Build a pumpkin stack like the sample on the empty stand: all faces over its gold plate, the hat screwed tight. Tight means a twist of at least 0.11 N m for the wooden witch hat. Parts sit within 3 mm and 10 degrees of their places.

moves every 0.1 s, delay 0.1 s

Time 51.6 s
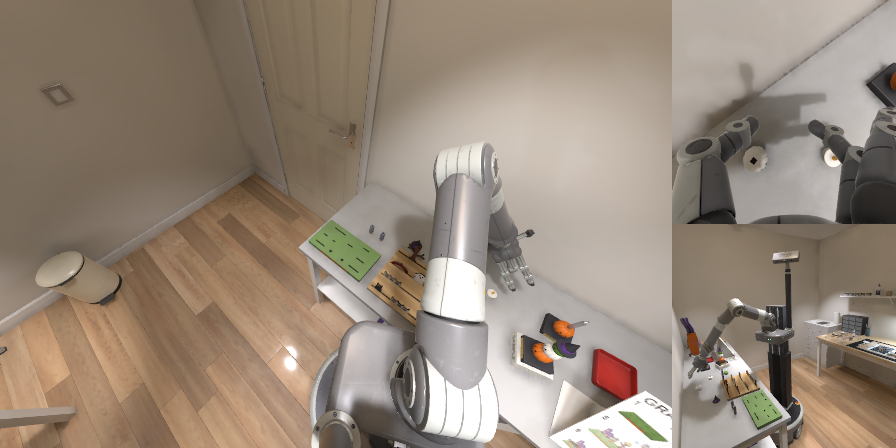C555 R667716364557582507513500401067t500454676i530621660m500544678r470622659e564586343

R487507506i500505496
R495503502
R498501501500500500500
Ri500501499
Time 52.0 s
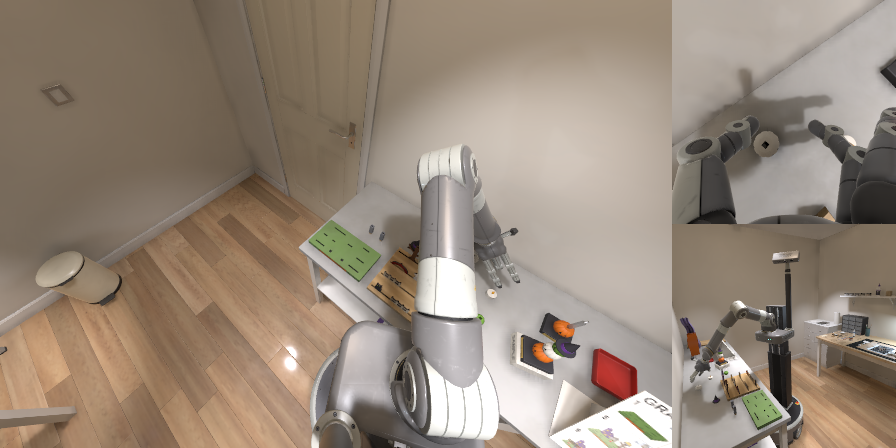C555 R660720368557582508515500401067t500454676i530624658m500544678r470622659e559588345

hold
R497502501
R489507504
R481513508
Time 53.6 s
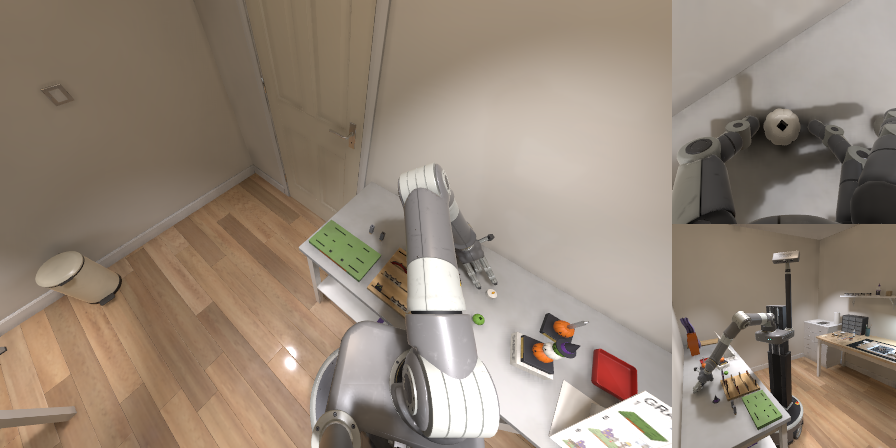C555 R652738374557582508515500401067t500454676i530625657m500544678r470622659e553605350

Rt500505500m500495500
hold
Rt500505500m500495500r500503497
Rt500505500m500495500
Rt500505500m500495500
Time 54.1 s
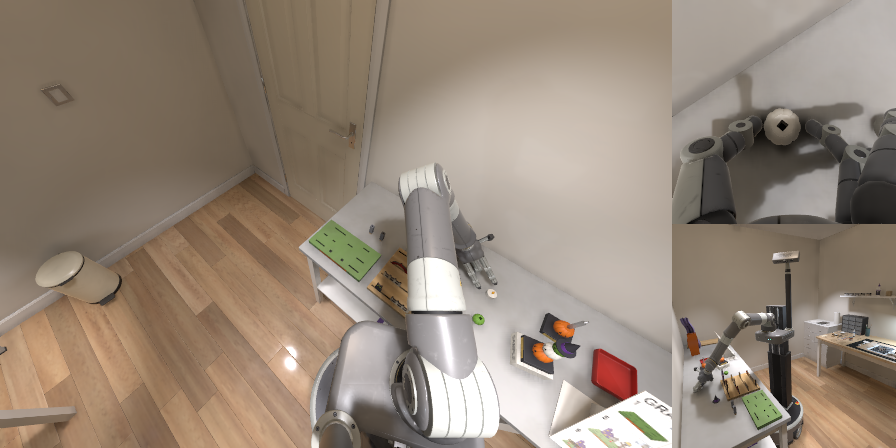C555 R652738374557582508515500401058t500458676i530625657m500539678r470621660e553605350

Rt500505500m500495500
Rt500505500m500495500
Rt500505500m500495500
Rt500505500m500495500
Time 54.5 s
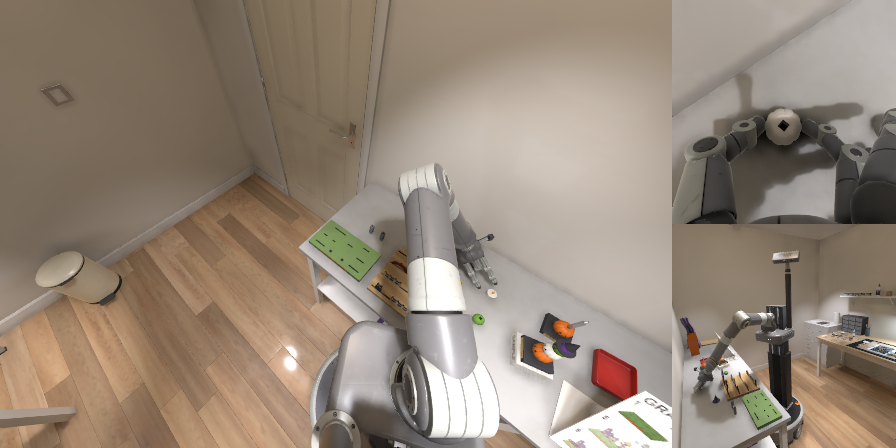C555 R652738374557582508515500401047t500463676i530625657m500534678r470621660e553605350

Rt500503499i500499501m500496499
Rt500508498i500495504m500488497r500501499
R500500500t500513496i500493506m500479494r500497503
Rt500514496i500493506m500478493r500493505
R500498500t500515496i500492506m500477493r500492506
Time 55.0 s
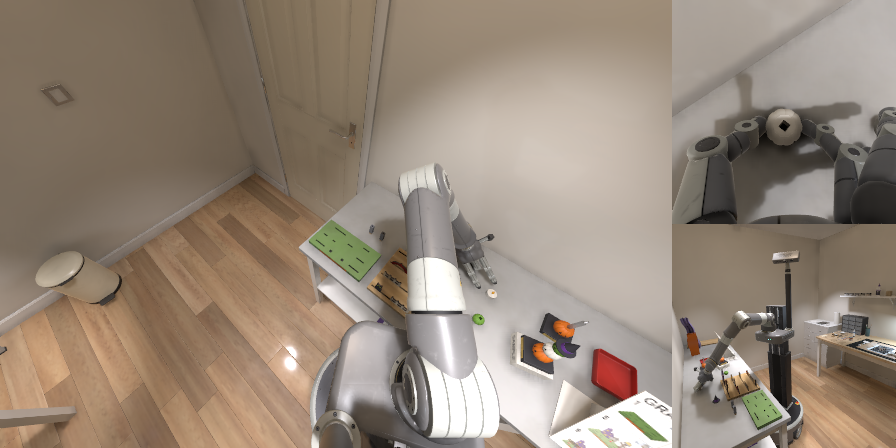C555 R652738374557582508515500401042t500466676i530620661m500531678r470619662e553605350

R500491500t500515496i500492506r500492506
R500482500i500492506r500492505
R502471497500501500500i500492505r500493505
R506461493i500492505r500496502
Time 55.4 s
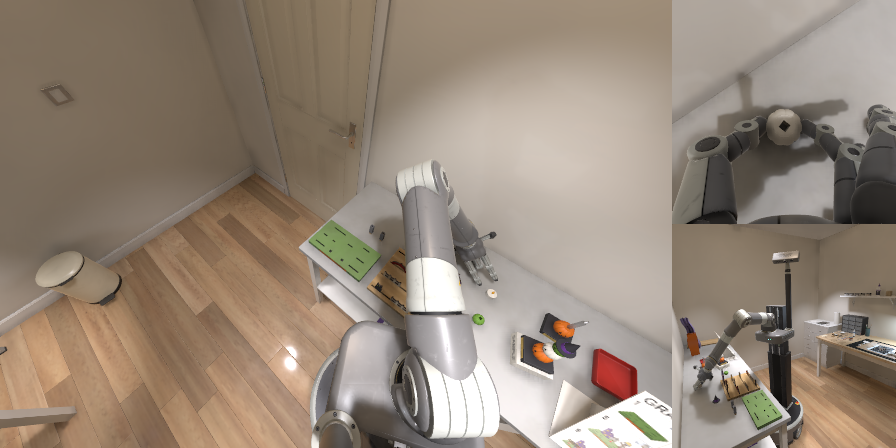C555 R652733374557582508515500401042t500466676i530612667m500531678r470608670e551602349

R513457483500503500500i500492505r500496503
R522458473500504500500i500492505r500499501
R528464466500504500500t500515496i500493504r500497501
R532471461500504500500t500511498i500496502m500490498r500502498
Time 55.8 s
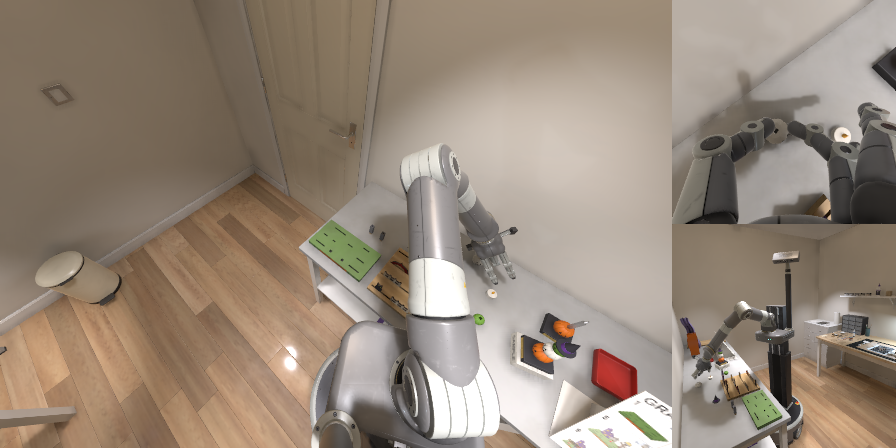C555 R659714365557582506511500401011t500477673i530602673m500512672r470606672e551589346

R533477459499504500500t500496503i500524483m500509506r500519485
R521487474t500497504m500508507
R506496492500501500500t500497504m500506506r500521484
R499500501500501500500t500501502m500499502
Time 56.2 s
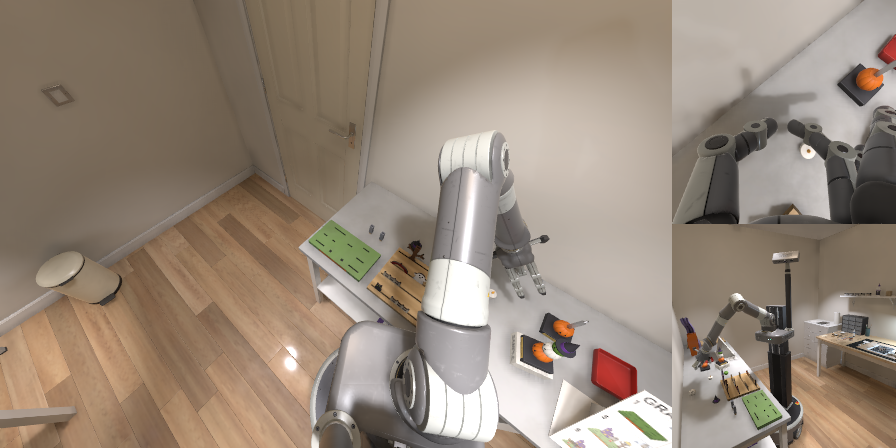C555 R670706352557582504507500400015t500478675i530621661m500516677r470616664e564577339

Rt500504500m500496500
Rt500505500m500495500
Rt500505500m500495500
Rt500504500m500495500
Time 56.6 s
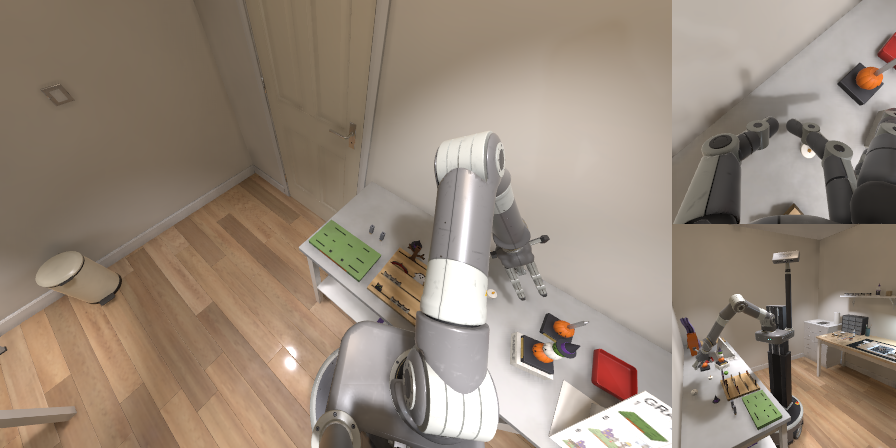C555 R670706352557582503506500400007t500482676i530624657m500512678r470622659e563577339

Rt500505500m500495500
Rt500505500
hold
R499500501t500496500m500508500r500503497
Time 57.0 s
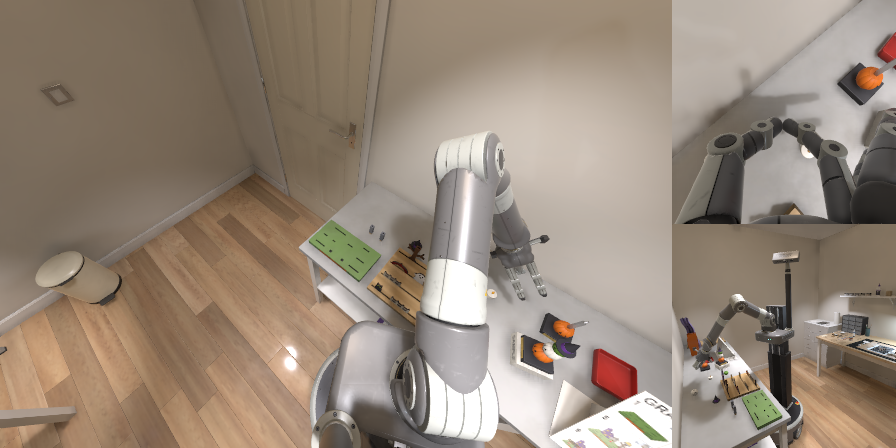C555 R670706352557582503506500400000t500486676i530624657m500508678r470622659e563578339

R492501508t500487500m500516500
R484503516t500479500m500523500
R476506525500498500500t500478500m500527500
R470507531500496500500t500476500m500523500
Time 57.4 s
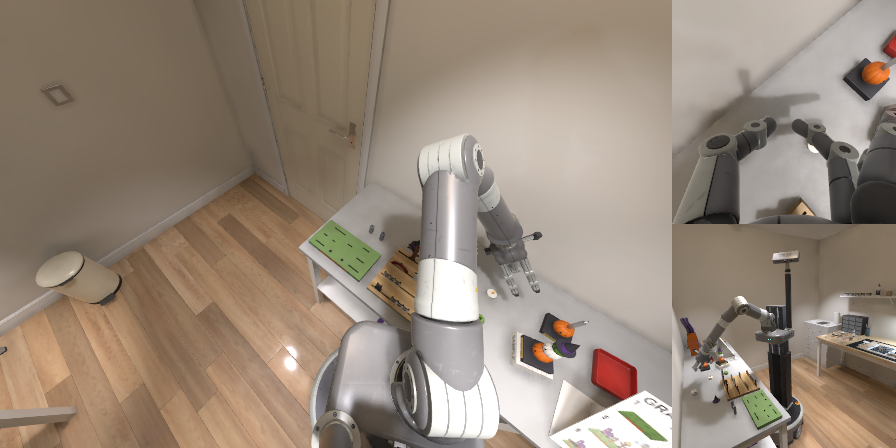C555 R665707357557582503506500400027t500474676i530624657m500525679r470622659e557581342

R466508536500493500500
R463509538500491500500
R466508535500492500500
R471507530500494500500
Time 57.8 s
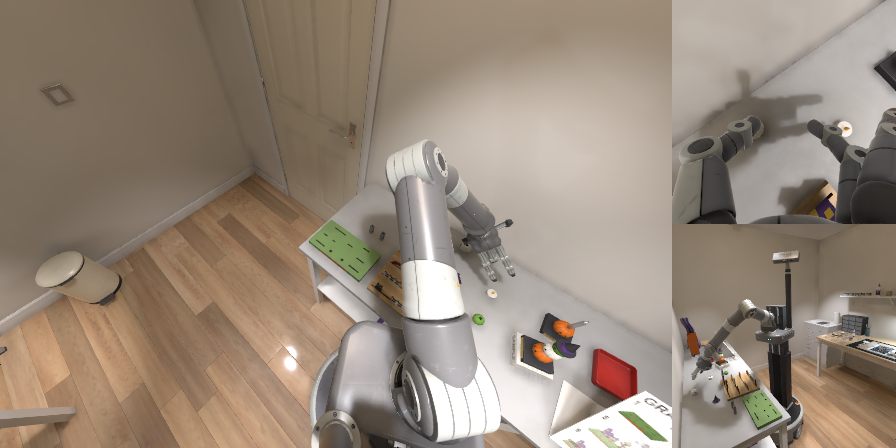C555 R650711373556582510517500401064t500455676i530624657m500543678r470622659e543587345

R478506523500495500500
R486504515
R494501507
hold
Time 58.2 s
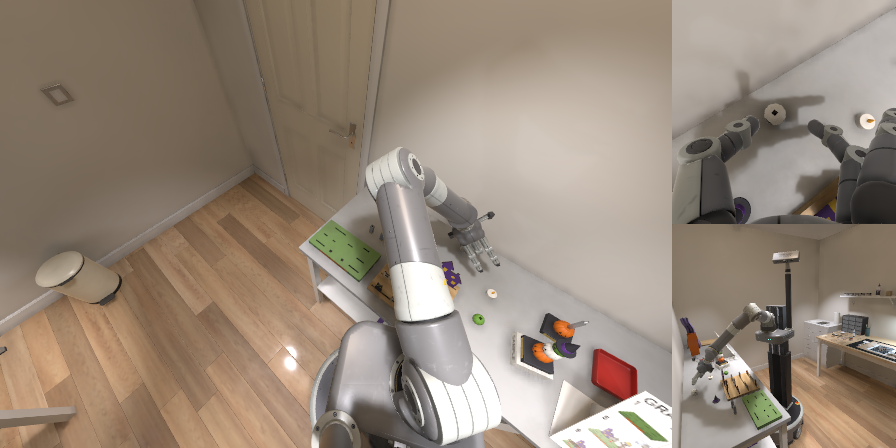C555 R641713382556582512522500403066t500454676i530624657m500543678r470622659e533592346

hold
R500500500
hold
Re509491498
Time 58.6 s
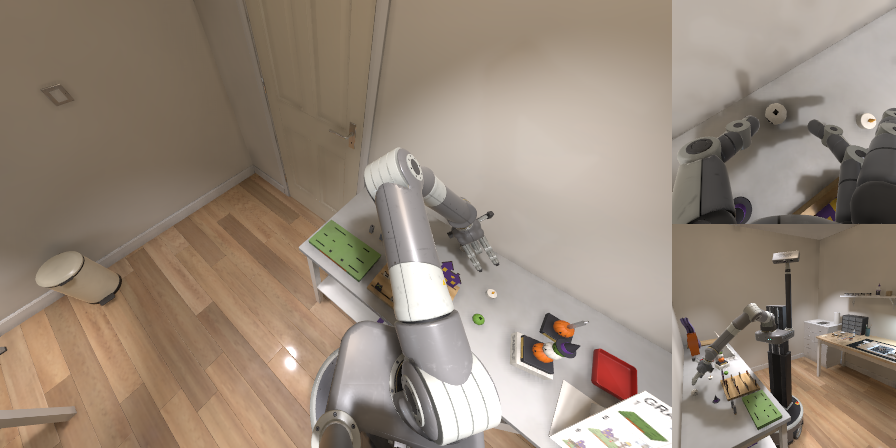C555 R641713382556582513522500403066t500454676i530624657m500543678r470622659e532592346

hold
Re512490498
hold
Re510491498
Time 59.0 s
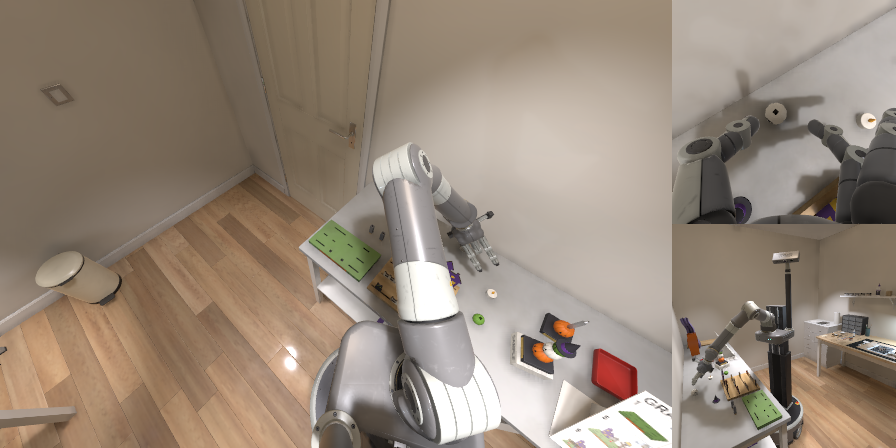C555 R641713382556582513522500403066t500454676i530624657m500543678r470622659e536589345

hold
R501500500500501499500
R500502500500504496500e480521505
R500504502499507494500
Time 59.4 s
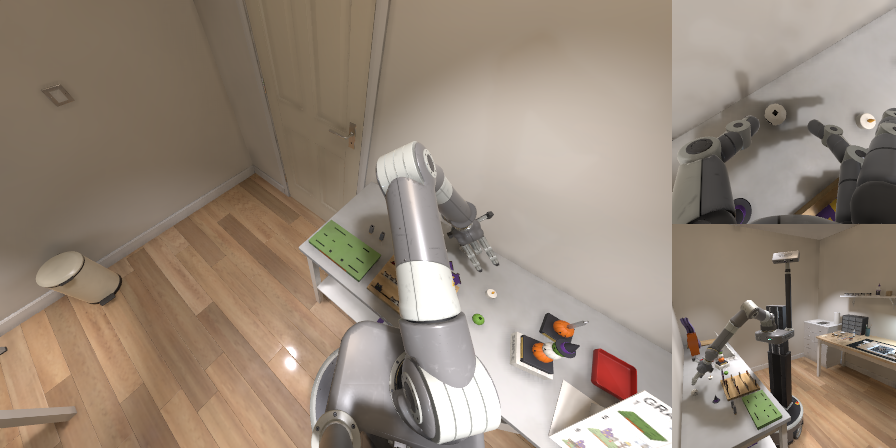C555 R641713382557581512521499402066t500454676i530624657m500543678r470622659e537588345

R500505503498510492500e456557507
R501506505498511490500e456566503
R502507505498512489500e464570499
R503509505497513489500e476568496
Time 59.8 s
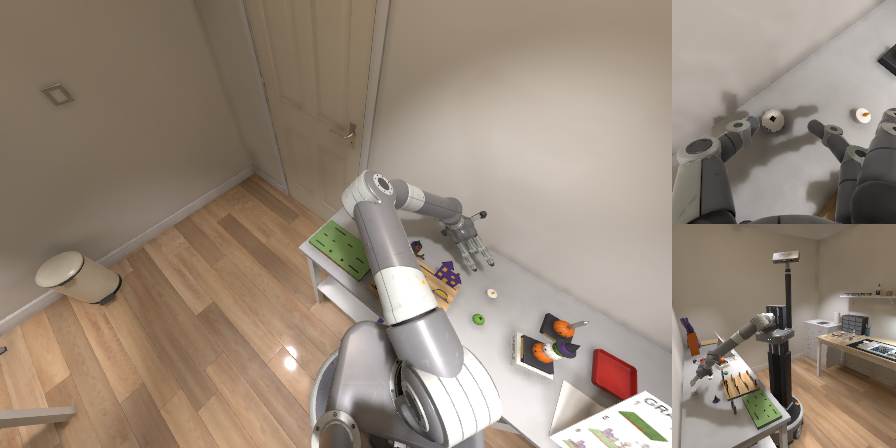C555 R642715383567574500505496400066t500454676i530624657m500543678r470622659e521609347

R504510506496513489500
R505510506496512489500
R505512506495512489500
R505513506494512490500
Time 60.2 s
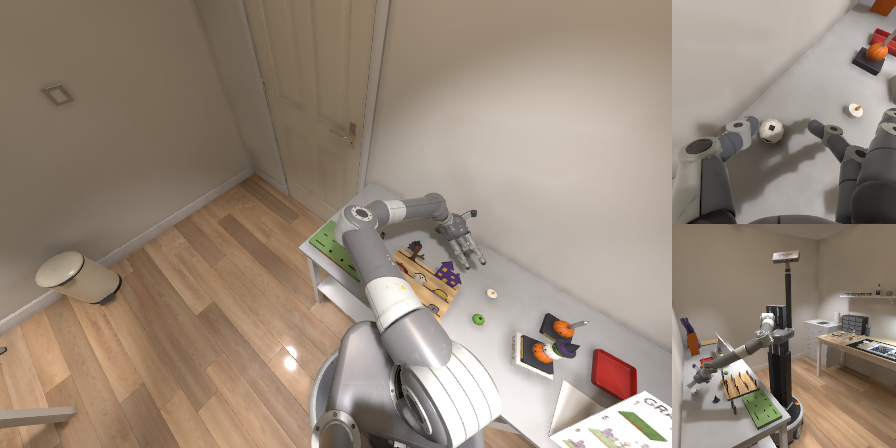C555 R644719385577562482485491402066t500454676i530625657m500543678r470622659e515637345

R506515506494511491500
R507518506495510492500
R506522504496508494500e538524500
R506525504498504496500e534514501
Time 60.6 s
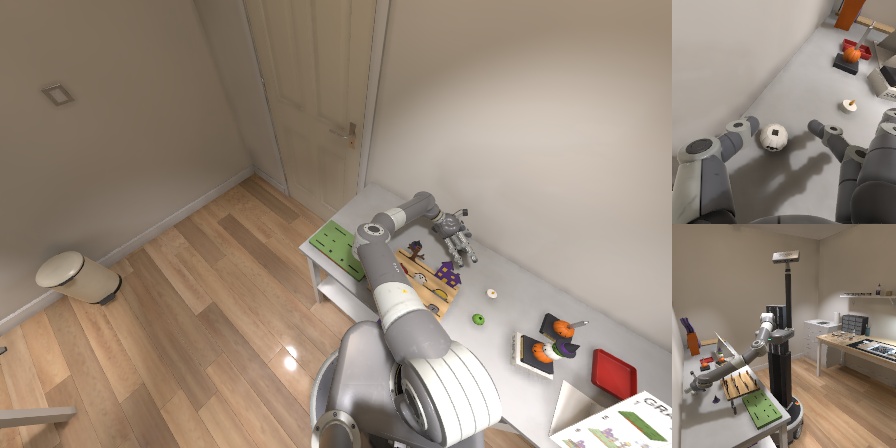C555 R646726387580549464467486407066t500454676i530625657m500543678r470622659e528656343

R504524503499501498500e525507501
R502522501500500500500e518504501
R501517501e513504501
R501512501e509502500
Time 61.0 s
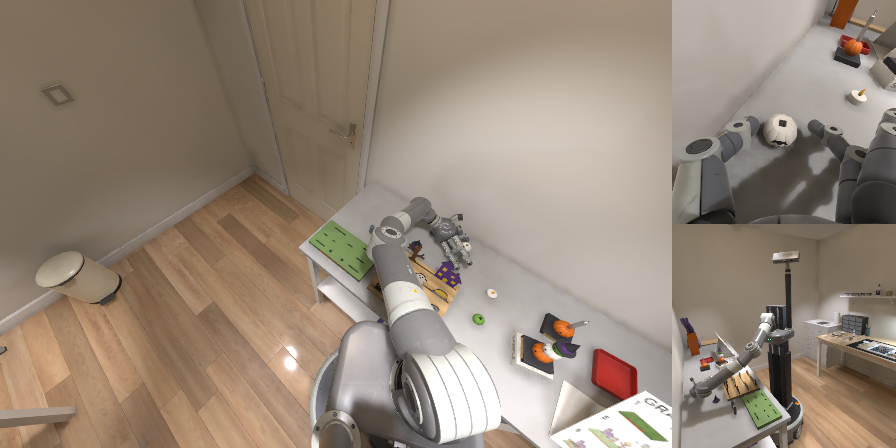C555 R648736388580546461464485408066t500454676i530625657m500543678r470622659e540660344

R500507501
hold
hold
Rt500508500m500492500r500503498
Rt500512500m500488500
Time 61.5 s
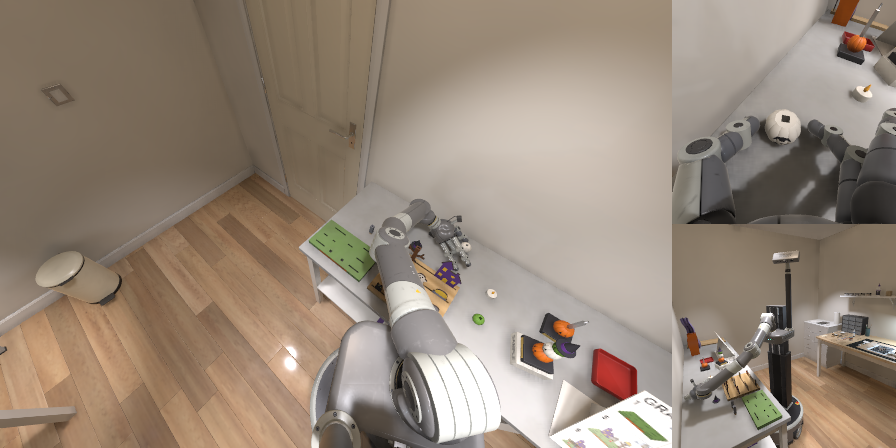C555 R648738389580546462464486408066t500454676i530625657m500543678r470622659e542661344

Rt500512500m500487500
Rt500504500m500498499
Rt500505499i500499501m500493498r500499501
Rt500508498i500496503m500486496r500494505
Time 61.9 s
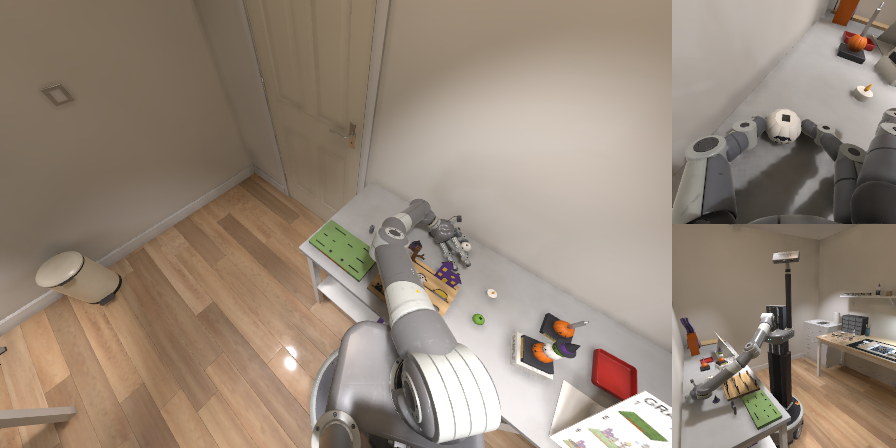C555 R648739389580546462464486408046t500463676i530625657m500533679r470624657e542661343

Rt500513496i500492507m500479494r500493506
Rt500513497i500492507m500481495r500492506
R500497499500501501500t500514497i500492506r500492506
R500490499501502503500t500513497i500492506r500492506
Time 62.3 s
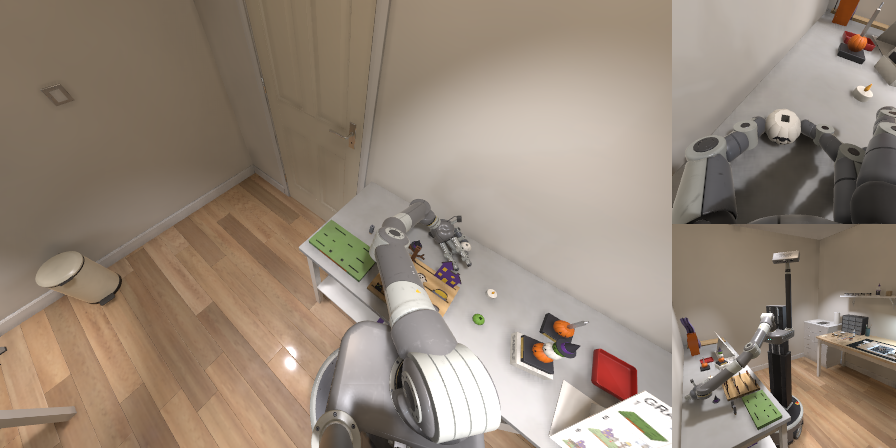C555 R648739389580546462464486408043t500464675i530619662m500531677r470618662e542661343

R500484499504503506500i500492505r500492505
R500483497509506511500i500492505r500492505
R500485496512508515500i500492505r500492505
R500487496513509516500i500492505r500492505
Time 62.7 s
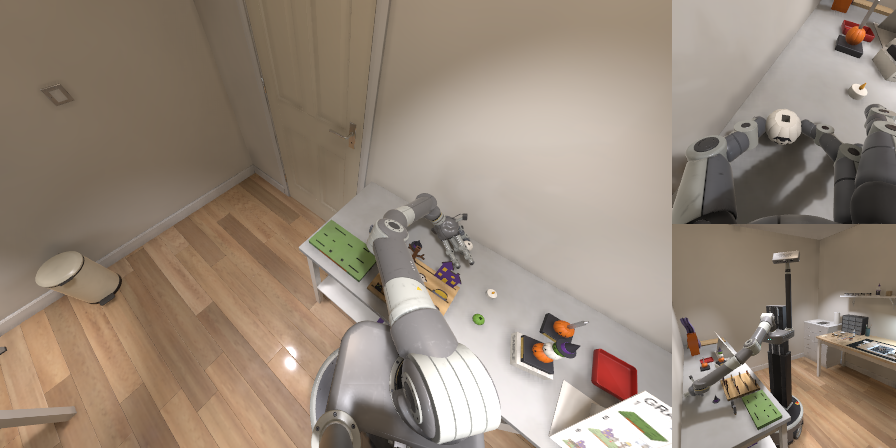C555 R648733388573556461460489409043t500465675i530608669m500531678r470608669e540652347

R501489495513509517500i500493504r500492505
R501490494514509517500i500496502r500492504
R501492494515508516500
R501493495515508517500i500498501
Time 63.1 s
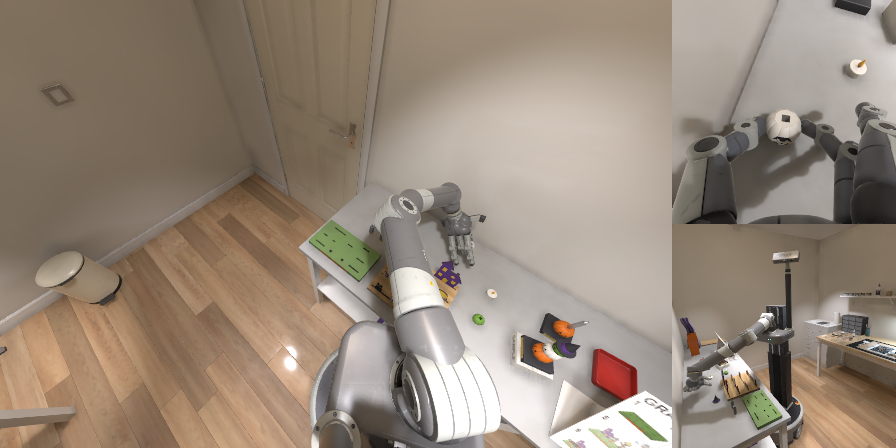C555 R647729386551579467450496413043t500465675i530600674m500531678r470599674e544631351

R501494495514508517500i500497501r500497501
R502495494514507517500
R502497494515507517500
R503497495515507517500i500497501
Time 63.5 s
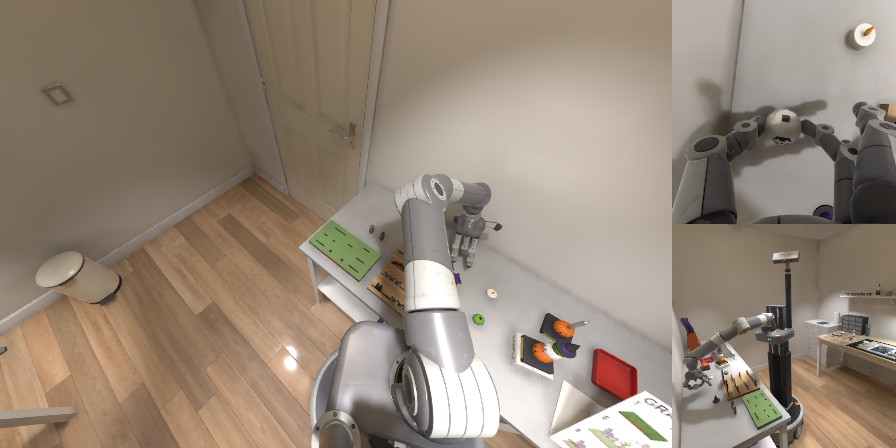C555 R647727384526595482441501419043t500465675i530597675m500531678r470595676e556613351

R503498495515507517500
R503499495515507517500
R503499495514507517500
R503500495514507517500
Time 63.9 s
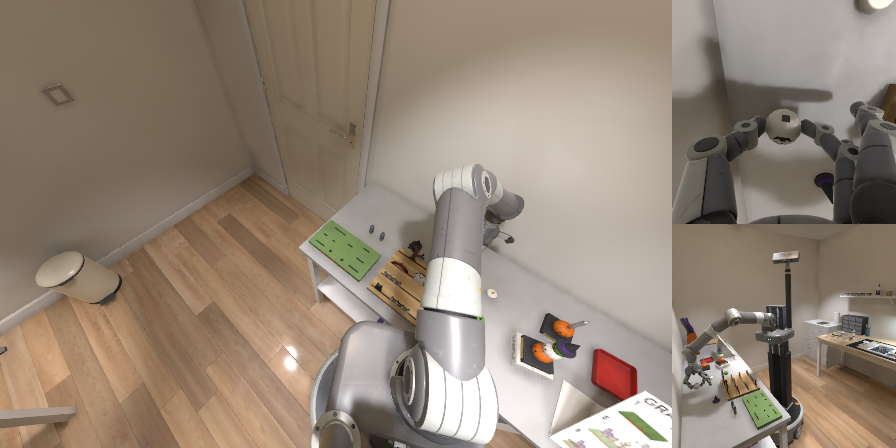C555 R647727382501600503432503427043t500465675i530595676m500531678r470594676e575600345

R503502496515507518500
R503503496515507518500
R503503496514508517500
R502505496514508517500
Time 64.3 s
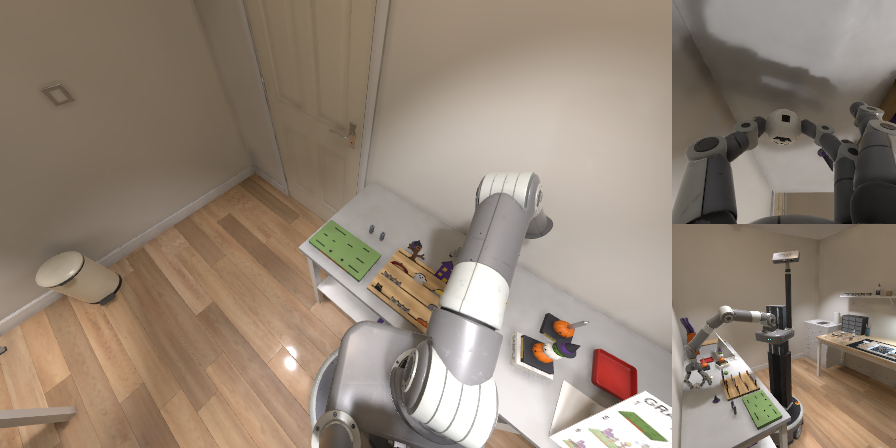C555 R648727382477594525424499435043t500465675i530595676m500531678r470594676e594598336

R502507497515508517500
R503509496515508517500
R503511497515509517500
R502514497514509516500
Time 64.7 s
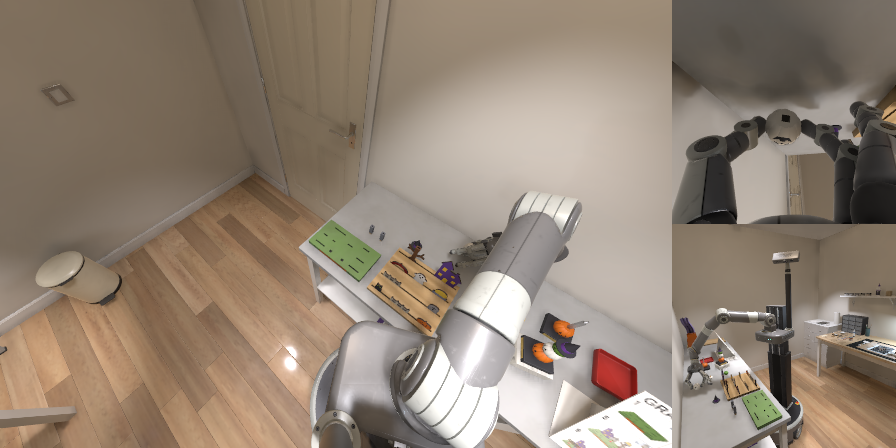C555 R649729381460578548417492444043t500465675i530595676m500531678r470594676e611604325

R501516498512507513500
R501516498508505508500
R500513499504503504500
R499507499
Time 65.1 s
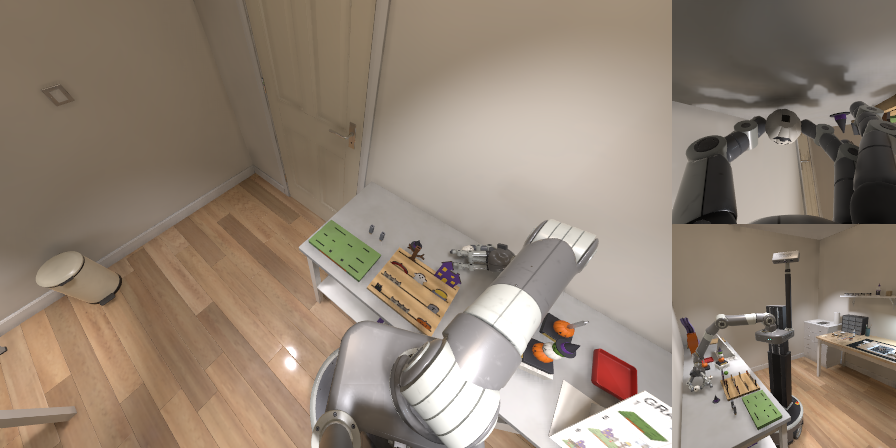C555 R649735381453561564414485451043t500465675i530595676m500531678r470594676e622617316

hold
hold
Rt500510498m500485496
Rt500504499m500494499
Rt500499500m500501500
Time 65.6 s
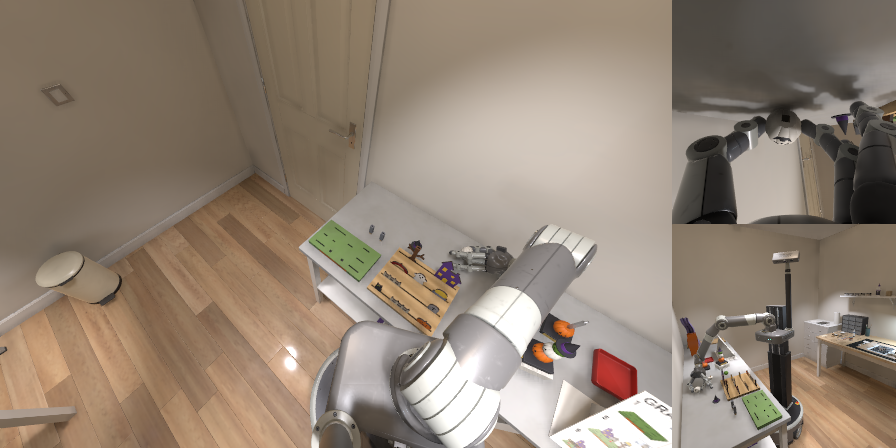C555 R650737381453559565414485452043t500465675i530595676m500531678r470594676e623619316

Rt500498500m500502500
Rt500497500m500503500
Rt500496500m500503500
Rt500490500i500514493m500510500r500514493
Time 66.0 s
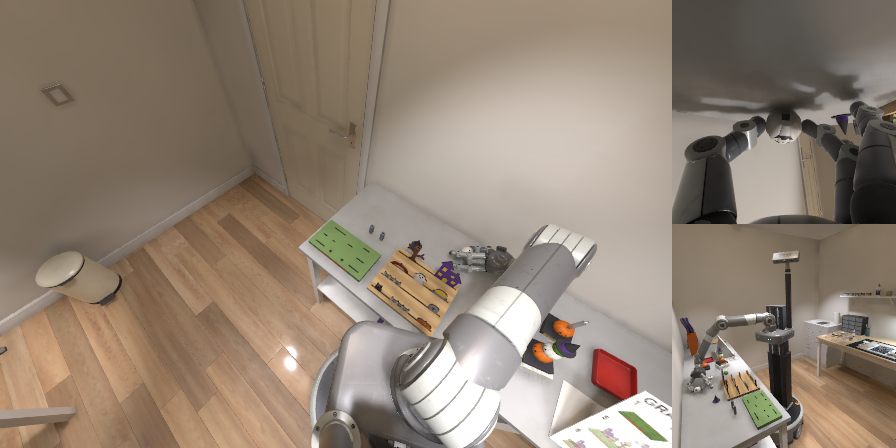C555 R649737380453559565414485452047t500463676i530595676m500534678r470594676e623619316

Rt500492500i500520489r500517491
Ri500523486r500517490
Ri500516489r500516489
Ri500511491m500502500r500514489
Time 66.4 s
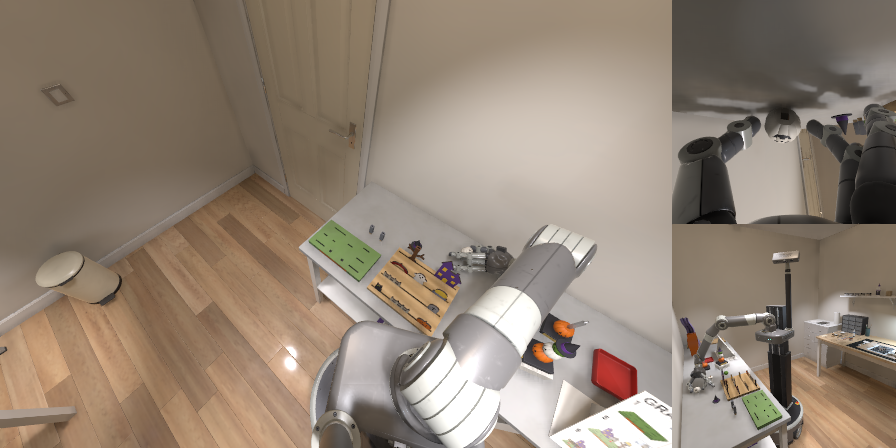C555 R649737380453560565414485452064t500455676i530612667m500542678r470609669e623619316

Ri500507494r500511492
Rr500507495
Ri500505496
hold
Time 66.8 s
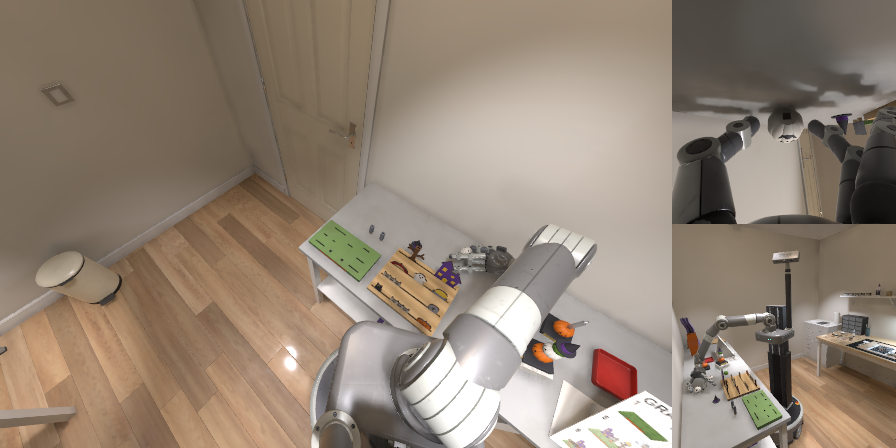C555 R649737380453560565414485452066t500455676i530621660m500544678r470624658e623619316

R500500500500500499500i500502498r500501499
R499499501496499496500
R499498501491498492500
R498497502486498488500
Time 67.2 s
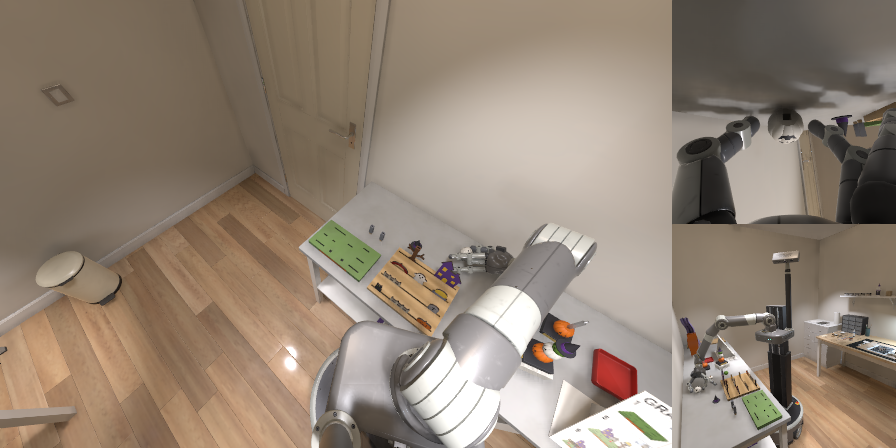C555 R649737381455562564413486452066t500455676i530624657m500544678r470623659e621617317

R498497502483498486500
R497496502481498484500
R497497501480498484500
R497497502479498484500
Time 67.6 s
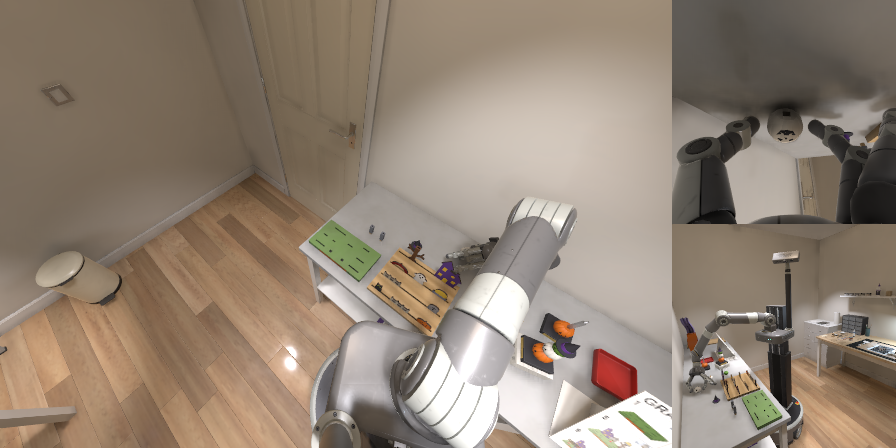C555 R649736381467583545413492452066t500455676i530624657m500544678r470623659e608606328

R498499502479499485500
R498499503479499485500
R498500503479499485500
R497500503479500485500
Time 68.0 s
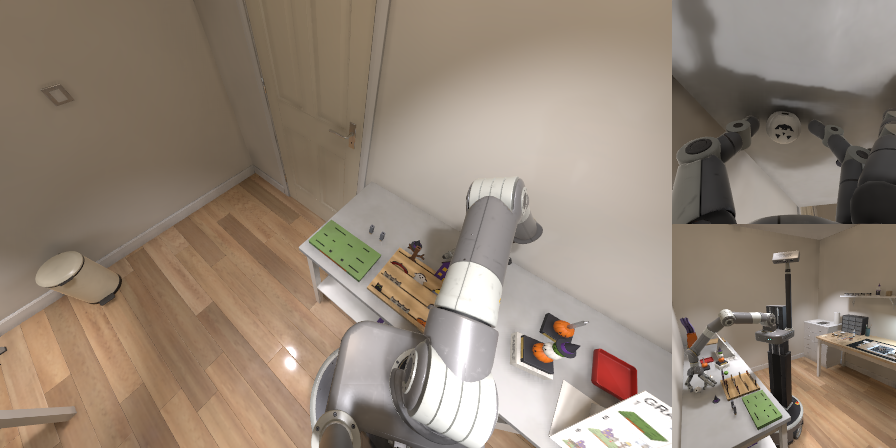C555 R649736380487598517413497451066t500455676i530624657m500544678r470623659e588604341

R497502503479500486500
R498501503482500489500
R499501502487500492500
R500501500493500495500
